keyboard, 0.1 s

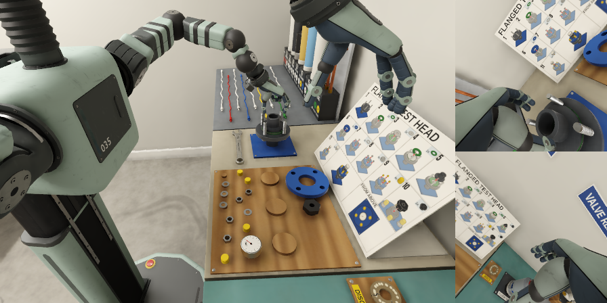R 146 145 297, 0 100 0, 99 0 -11, 81, tips 13 -10 103, 18 89 104, 3 90 105, -11 90 102. L 143 426 817, 0 100 1, -100 0 -1, 59, tips 13 -3 105, 20 -75 105, 5 -75 105, -8 -34 55. Base. Camera 573, -4 59 81, 100 6 0

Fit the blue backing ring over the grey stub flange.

-
